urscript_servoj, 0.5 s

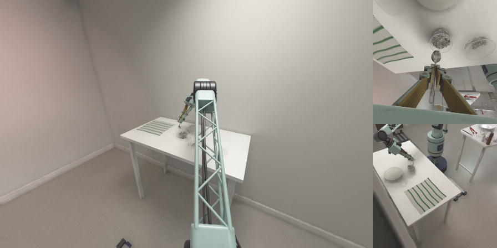R joints 64 55 44 31 106 -128, 566 -731 1076, 27 59 -76, -91 42 0, 6. Torso joints 8. Base. Camera 25 130 1474, 45 -80 -39, -87 -49 0
servoj([1.1243, 0.9654, 0.7748, 0.5434, 1.8556, -2.2333])
rq_move(247)
set_torso([0.008])
set_base([0.000, 0.000, 0.0000])

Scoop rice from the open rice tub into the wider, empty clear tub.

servoj([1.0768, 0.8731, 0.9911, 0.3990, 1.5952, -2.2752])
rq_move(255)
set_base([0.000, 0.000, -0.0002])
